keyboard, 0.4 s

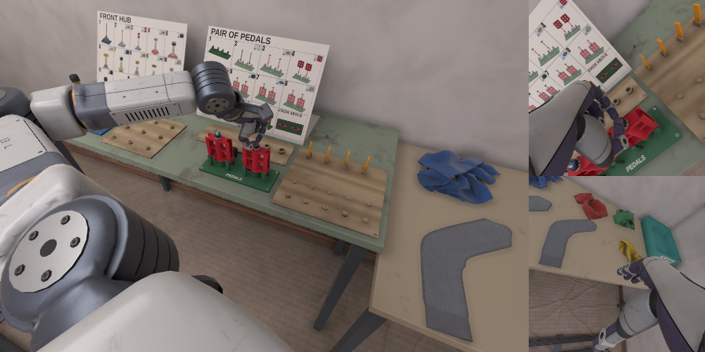R 574 279 -151, 0 100 0, 74 0 68, 96, tips 15 -12 123, 21 106 124, 4 106 125, -13 107 122, -28 104 102. L -24 421 521, 0 100 1, -54 1 -84, 1, tips 20 -36 106, 18 -59 109, 6 -45 63, -10 -43 56, -22 -42 51. Base. Head 47 46. Camera 534, 0 72 70, 100 0 0

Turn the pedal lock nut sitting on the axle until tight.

L> w1 e5 x1
